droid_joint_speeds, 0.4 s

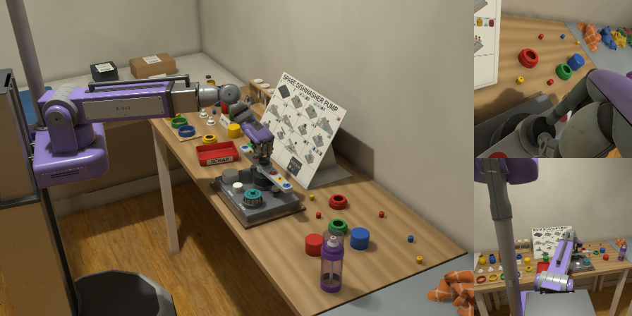R joints 19 93 60 -22 -63 40, 638 -250 991, 0 1 -100, 60 -80 0, 0, tips 15 35 120, 16 64 122, 6 36 85, -8 31 77, -18 32 69. Torso joints 662. Base. Camera 177 -1680 1856, 22 84 -50, 96 -28 -5

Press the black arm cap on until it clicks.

[0.00, 0.02, 0.000, 0.01, -0.02, -0.01, 1.00, 0.000, 0.000, 0.000, 0.000, 0.000, 0.000, 0.000, -0.003, -0.003, 0.000, 0.000, -0.003, 0.000, 0.000, -0.003, 0.000, 0.000, 0.000, 0.000]
